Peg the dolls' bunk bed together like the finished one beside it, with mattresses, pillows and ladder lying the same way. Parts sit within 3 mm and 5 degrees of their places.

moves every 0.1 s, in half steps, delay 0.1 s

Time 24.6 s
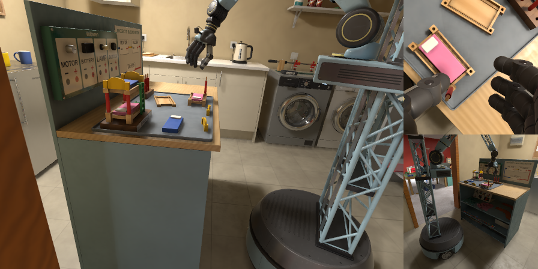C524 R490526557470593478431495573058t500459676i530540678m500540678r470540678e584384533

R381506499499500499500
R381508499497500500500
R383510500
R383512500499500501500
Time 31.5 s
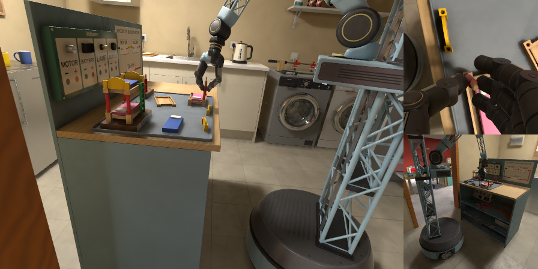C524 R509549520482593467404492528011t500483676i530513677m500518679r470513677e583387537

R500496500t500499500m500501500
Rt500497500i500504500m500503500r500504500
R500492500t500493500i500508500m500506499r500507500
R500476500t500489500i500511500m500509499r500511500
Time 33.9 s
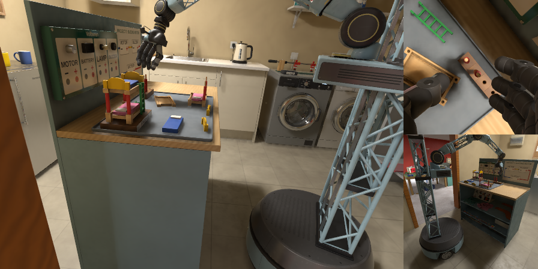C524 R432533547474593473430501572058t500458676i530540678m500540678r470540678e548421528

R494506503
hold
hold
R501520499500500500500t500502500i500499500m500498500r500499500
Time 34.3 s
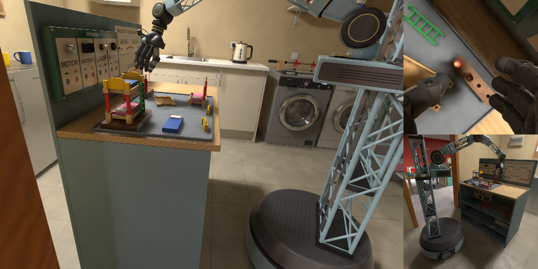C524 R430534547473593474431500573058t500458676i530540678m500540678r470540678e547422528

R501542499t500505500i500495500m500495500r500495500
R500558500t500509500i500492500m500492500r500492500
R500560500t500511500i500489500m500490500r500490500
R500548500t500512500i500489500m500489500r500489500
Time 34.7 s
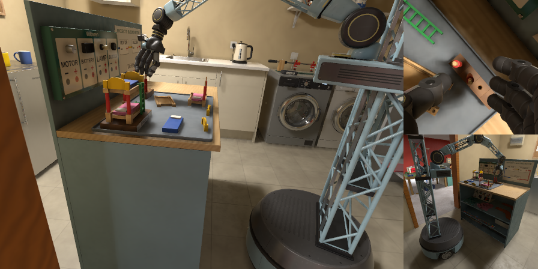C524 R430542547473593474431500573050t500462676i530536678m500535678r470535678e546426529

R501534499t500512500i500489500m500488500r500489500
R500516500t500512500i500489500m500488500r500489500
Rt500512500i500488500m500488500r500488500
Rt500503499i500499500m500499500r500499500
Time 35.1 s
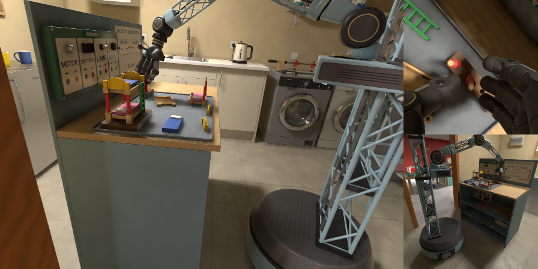C524 R430550547473593474431500573022t500476676i530523678m500522678r470522678e544430530

Rt500506498i500498499m500497499r500498499
Rt500503500i500498500m500497500r500498500
Rt500501500i500499500m500499500r500499500
Rt500502499i500499500m500498499r500499500
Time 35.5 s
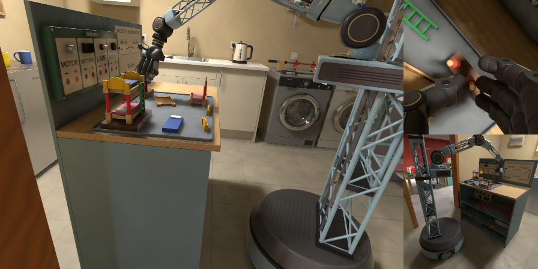C524 R430550547473593474431500573010t500483675i530517678m500517678r470517678e544430530

hold
Rt500504499i500498500m500497499r500498500
hold
R500496500
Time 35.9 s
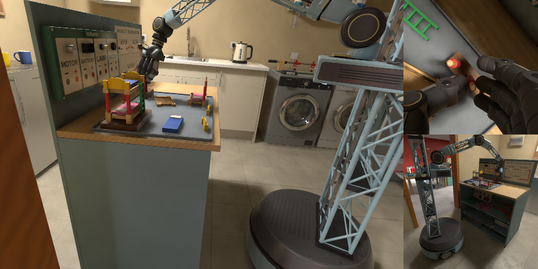C524 R430550547473593474431500573010t500484675i530516678m500517678r470516678e544430530

R500478500m500496499
R504460501i500499500m500495499r500499500
R520454503e515458490
R541460506t500503499e527444492
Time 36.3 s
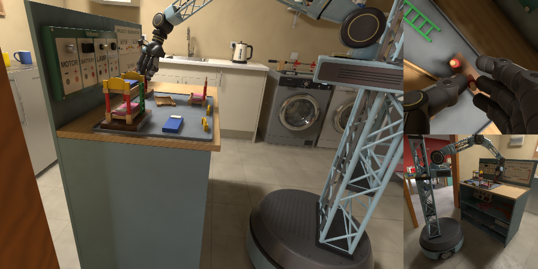C524 R432543548472593474431500573009t500484675i530515678m500517678r470514678e546425529

R574468513501500501500e548424508
R606478522
R625484523501500501500
R625488521
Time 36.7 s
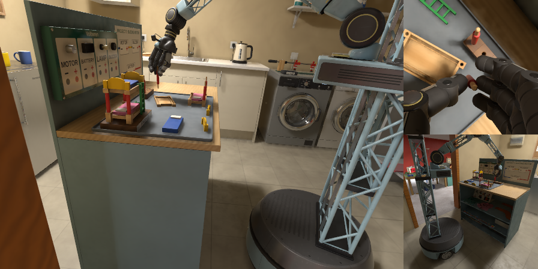C524 R449538551471592475432498573009t500484675i530514678m500517679r470514678e555412531

R625492521501498499500
R626494522503498500500
R626498522
R616504521500500500500
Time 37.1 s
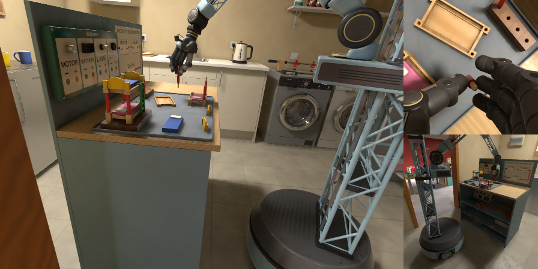C524 R480537556470593477431495573009t500484675i530514678m500517679r470514678e576393537

R588516516
R555522509
R524514504
hold
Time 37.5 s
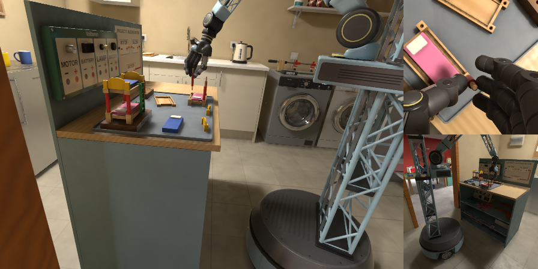C524 R493540559469592477431495573009t500484675i530514678m500517679r470514678e583390541

R500500500
hold
hold
R500502500503500503500
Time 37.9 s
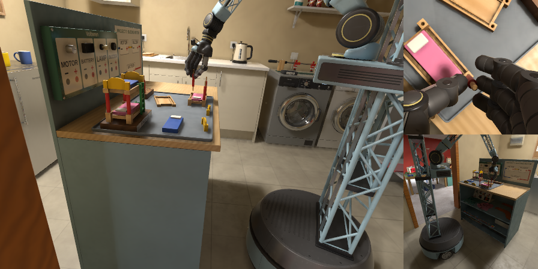C524 R493540559470593477431496572009t500484675i530514678m500517679r470514678e583390541

R501506499
R501508499504500501500
R500510497
R500518497
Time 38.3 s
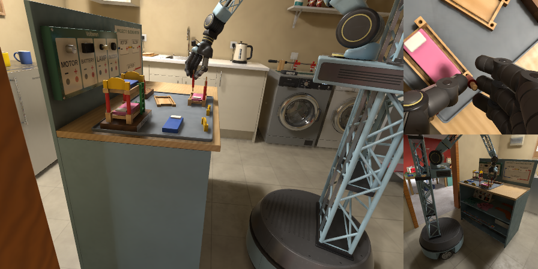C524 R493542559469593479431493572009t500484675i530514678m500517679r470514678e584390541

R501528499
R501532501
R500528500
R500514500
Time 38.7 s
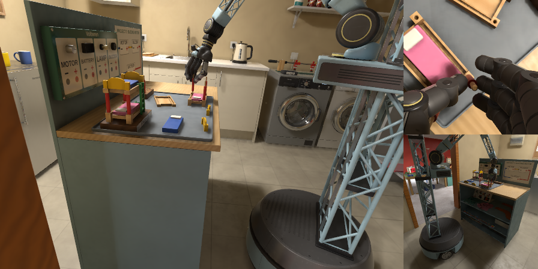C524 R493548558469593479431493572009t500484675i530514678m500517679r470514678e581394544

R500504500
hold
hold
Rt500502500m500497499
R500502500t500499500m500499500
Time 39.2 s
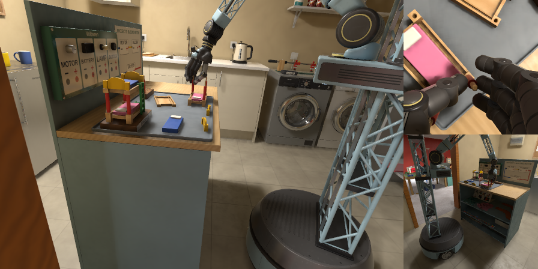C524 R493549558469593479431493572009t500484675i530514678m500517679r470514678e581394544

Ri500501500m500501500r500501500
R500500500m500501500
R500496500t500499500i500502500m500501500r500502500
Rt500498500i500502500m500502500r500502500
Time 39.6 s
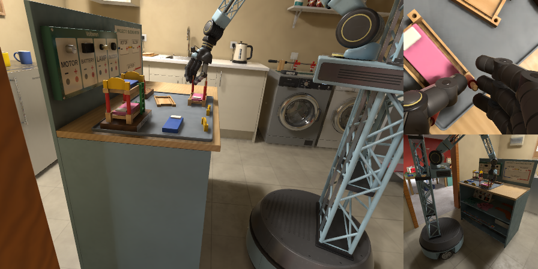C524 R493548558469593479431493572012t500483675i530515678m500518679r470515678e581394544

R500496500t500495500i500505500m500505500r500506500
R500492500t500491500i500509500m500507499r500509500
R501472499t500489500i500511500m500509499r500511500
R499450499t500487500i500512500m500510499r500512500
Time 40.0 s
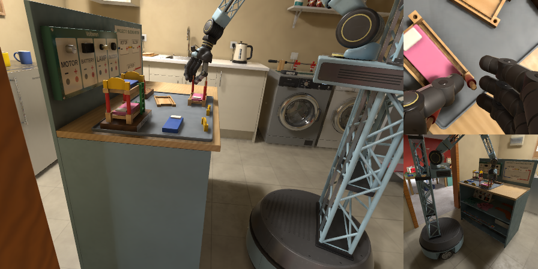C524 R493547558469593479431493572023t500477676i530522678m500523678r470522678e581393544

R491426497501492501500t500487500i500512500m500511500r500512500
R482416496503482500500t500487500i500512500m500511500r500512500
R464430491507466501500t500490500i500509500m500509500r500509500
R447454485510450501500
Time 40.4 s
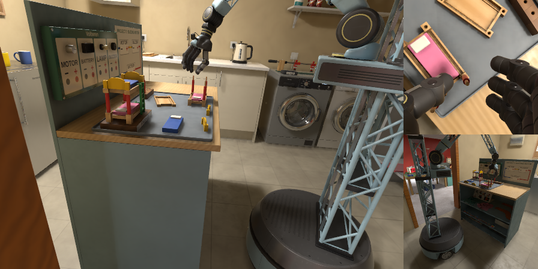C524 R490531558470593478425491565051t500462676i530536678m500536678r470536678e585386538

R439476483511442500500
R436486480513438501500
R436492480514438503500
R436498480514440503500
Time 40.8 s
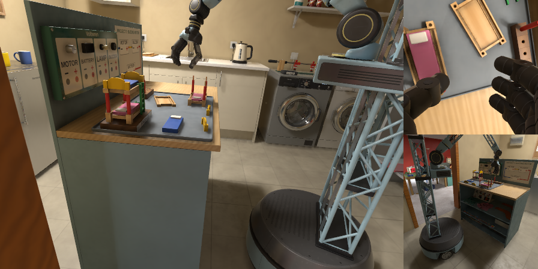C524 R478526553479595476404485525059t500458676i530540678m500540678r470540678e579390536

R436502480513440501500
R436502480513440501500
R437504481514440503500
R437504478514440503500
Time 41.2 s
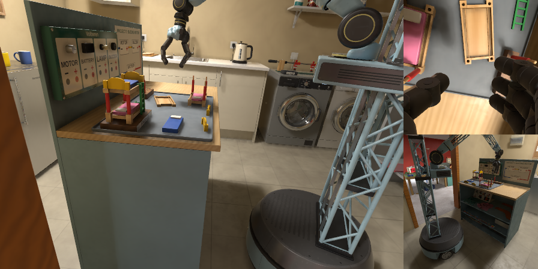C524 R464526549489597478404484478059t500458676i530540678m500540678r470540678e569399536

R437506478513440501500
R437506478513440501500
R439508480514440503500
R439508480514440503500
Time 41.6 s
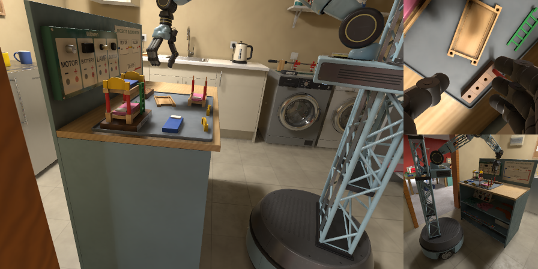C524 R449528544497599485428488432059t500458676i530540678m500540678r470540678e555413533

R436510477514440503500
R437512478514440503500
R440514478514442503500
R445518480511444503500
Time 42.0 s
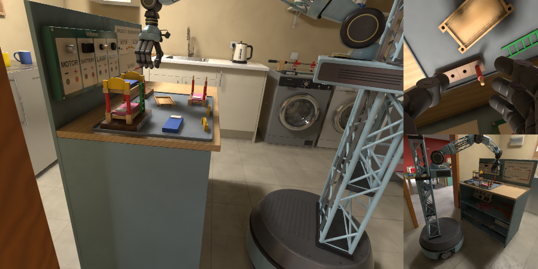C524 R437530540500600493461494408059t500458676i530540678m500540678r470540678e547423529

R457522484510458501500
R473522491507474501500
R489512495504486501500
R497504500
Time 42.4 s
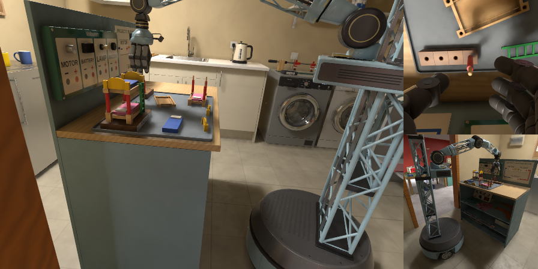C524 R429534537501600499488499401059t500458676i530540678m500540678r470540678e540434523

hold
hold
R500520500t500501500i500499500m500499500r500499500
R501542501t500505500i500495500m500495500r500495500
R501558501t500508500i500492500m500492500r500492500
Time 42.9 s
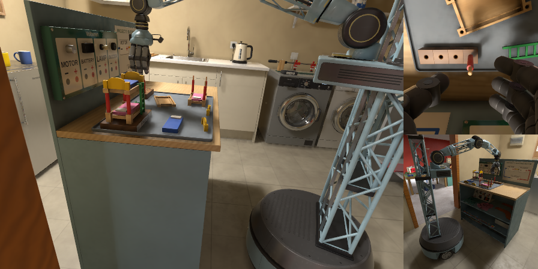C524 R429536537500600500489500401059t500458676i530540678m500540678r470540678e539435523

R500558500t500511500i500490500m500489500r500490500
R501550499500500503500t500512500i500489500m500489500r500489500
R500534500t500512500i500489500m500489500r500489500
R501514501t500512500i500489500m500489500r500489500
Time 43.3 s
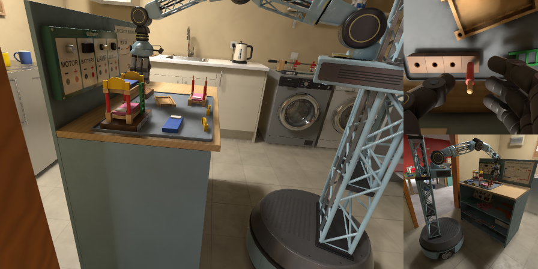C524 R429548537500600500489500401038t500468676i530529678m500529678r470529678e538441524

R500504500t500512500i500489500m500488500r500489500
Rt500502500i500499500m500499500r500499500
Rt500505498i500498499m500498499r500498499
Rt500502500i500498500m500498500r500498500
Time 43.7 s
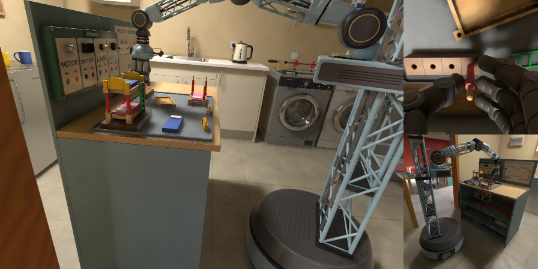C524 R429550537499600500489500401014t500480676i530518678m500518678r470518678e537441524

Rt500504500i500496500m500496500r500496500
Rt500503501i500496501m500496501r500496501
Rt500501500i500501500m500500499r500501500
Rt500503498i500500499m500498498r500500499
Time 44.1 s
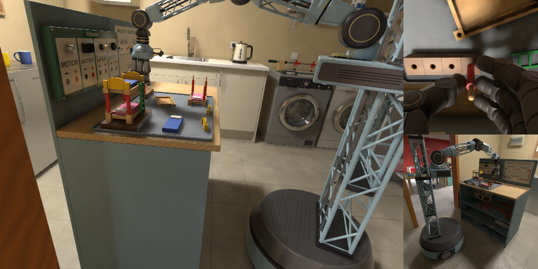C524 R429550537499600500489500401011t500482676i530515678m500516678r470516678e537441524

hold
R500496500t500504499i500498500m500496500r500498500
R500480500i500498500m500496500r500498500
R500464500
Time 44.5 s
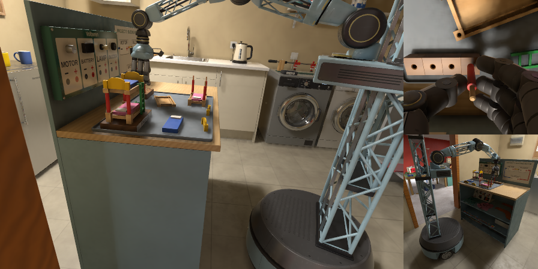C524 R429550537499600500489500401010t500484675i530515677m500517678r470515677e538441524

R506452500
R515450496m500495498
R542456488499500499500i500499500r500499500
R572466480
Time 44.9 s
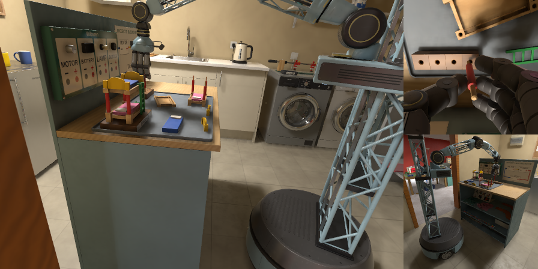C524 R430541537499600500489500401009t500484675i530514677m500517679r470514677e540434524

R593476476497500500500
R600484472
R604492470496500499500
R607498470
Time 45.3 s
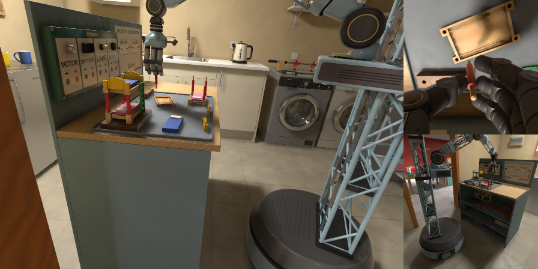C524 R449535532499600499489499401009t500484675i530513677m500517678r470513677e552413526

R610500470496500499500
R610502470496500499500
R606506469496500499500
R600512472
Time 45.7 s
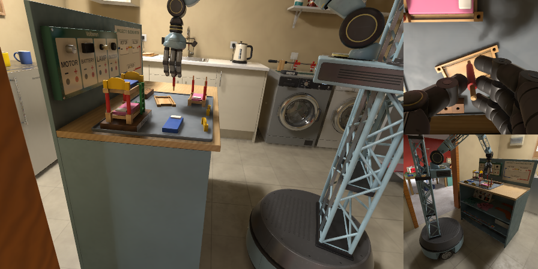C524 R475536525498600497489497401009t500484675i530513677m500517678r470513677e568393526

R579518476497500497500
R551524485
R524518493
R508508497499500499500
